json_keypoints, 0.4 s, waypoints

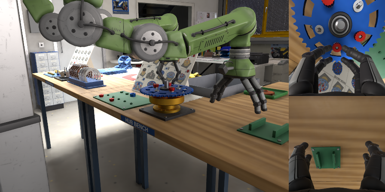R 459 -402 960, 0 0 -100, 16 99 0, 126, tips 19 -81 143, 18 80 143, -18 81 143, -18 -81 143. L 583 -31 980, 0 0 -100, -55 83 0, 23, tips 18 19 147, 18 -20 146, -18 -19 146, -18 20 146. Base. Camera -272 -695 1183, 70 67 -25, 69 -72 -3
{"right": {"points": [459.3, -401.6, 1080.5, 447.4, -474.2, 960.8, 471.3, -330.1, 960.1], "thumb": [18.7, -80.7, 142.7], "index": [18.4, 80.2, 142.6], "middle": [-18.4, 81.1, 142.6], "ring": [-18.4, -80.7, 142.6]}, "left": {"points": [583.2, -30.5, 1100.0, 570.7, -12.8, 980.0, 594.7, -49.0, 980.0], "thumb": [18.4, 19.4, 146.6], "index": [18.4, -20.0, 146.3], "middle": [-18.4, -19.5, 146.1], "ring": [-18.4, 19.6, 146.3]}, "base": [0.0, 0.0, 0.000]}

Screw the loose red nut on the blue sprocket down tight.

{"right": {"points": [459.1, -401.1, 1080.7, 447.1, -473.8, 961.1, 470.6, -329.6, 960.3], "thumb": [18.7, -81.2, 142.8], "index": [18.4, 80.9, 142.4], "middle": [-18.4, 80.7, 142.6], "ring": [-18.4, -80.5, 143.1]}, "left": {"points": [583.2, -30.6, 1100.2, 570.5, -12.5, 980.2, 595.1, -49.6, 980.3], "thumb": [18.4, 20.4, 146.6], "index": [18.4, -20.9, 146.4], "middle": [-18.4, -13.3, 146.2], "ring": [-18.4, 13.5, 146.3]}, "base": [-0.5, 0.5, 0.000]}
